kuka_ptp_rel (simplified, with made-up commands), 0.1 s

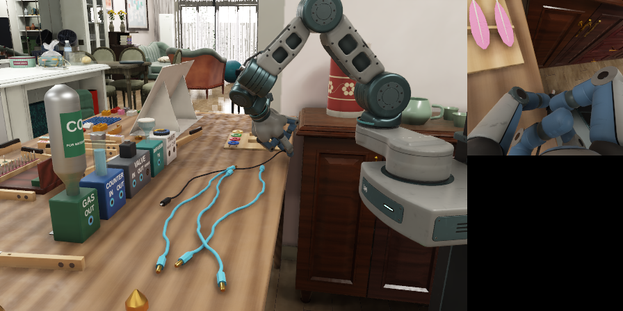R joints 83 -77 34 112 51 57 -151, 281 -355 35, -55 -38 -75, -36 91 -20, 6, tips 0 -2 153, 21 0 125, 0 23 163, 23 0 99. Torso joints 519. Base. Camera 616 820 380, -14 -95 -29, -99 15 0

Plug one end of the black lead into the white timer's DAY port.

PTP_REL {A1 0.36, A2 1.04, A3 -1.12, A4 -1.09, A5 -0.96, A6 0.95, A7 -0.78}
GRIP(0.0)
